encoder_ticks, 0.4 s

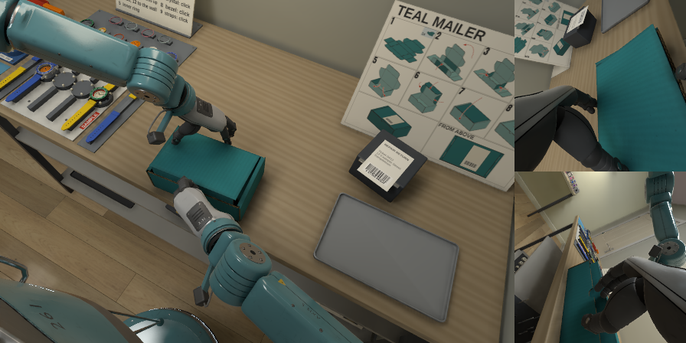R joints 41 50 -76 128 5 -30 21, 387 -44 83, 50 25 -83, 23 88 41, 41, tips 15 17 125, 21 74 125, 5 73 126. L joints 96 14 -115 84 72 -47 25, 523 33 78, 1 29 -96, -62 76 23, 96, tips 15 11 122, 22 -107 124, 4 -106 126. Torso joints 360. Base. Camera 184 -244 652, 48 20 -86, 43 -90 4
2514,2616,1183,3504,2106,1707,2288,41,15,17,125,21,74,125,5,73,126,3143,2212,741,3006,2872,1514,2335,96,15,11,122,22,-107,124,4,-106,126,360,0,0,2048

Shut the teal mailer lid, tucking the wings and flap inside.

2484,2663,1196,3555,2087,1705,2298,27,15,25,125,21,68,125,4,68,126,3132,2262,744,3068,2756,1559,2454,96,19,8,123,21,-106,125,4,-106,126,360,0,0,2048
